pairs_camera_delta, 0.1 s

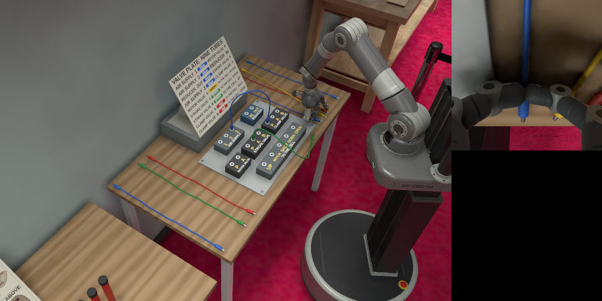R 445 -166 2175, 19 71 68, 54 -66 53, 0, tips 0 -13 158, 30 113 167, 0 7 161, -30 100 175. Base. Camera 2344, 0 -67 -74

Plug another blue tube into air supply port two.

position x=+1 y=+1 z=-2 rotation rx=-0.7 ry=+0.0 rz=-0.1 thumb thumb_x=+0 thumb_y=+18 thumb_z=-12 index index_x=+0 index_y=-7 index_z=+5 middle middle_x=+0 middle_y=-28 middle_z=-22 ring ring_x=+0 ring_y=-1 ring_z=+1 | base forward=+0 left=+0 turn_left=+0.0
